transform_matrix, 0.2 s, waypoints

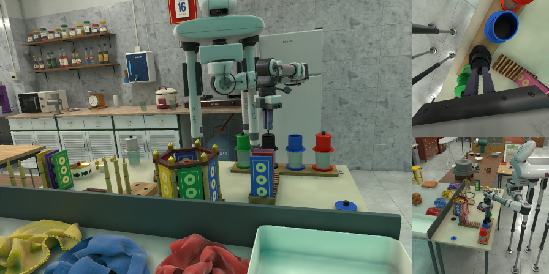R 514 153 183, 0 0 -100, 89 45 0, 11. Base. Camera 1581 -62 416, -97 -3 -24, -1 100 -8
matrix: -0.446 0.895 0.000 0.514 0.895 0.446 0.002 0.153 0.002 0.001 -1.000 0.183; gripper: 0.011
base: 0.000 0.000 0.000

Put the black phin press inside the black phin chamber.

matrix: -0.446 0.895 0.001 0.514 0.895 0.446 0.001 0.153 0.001 0.002 -1.000 0.163; gripper: 0.008
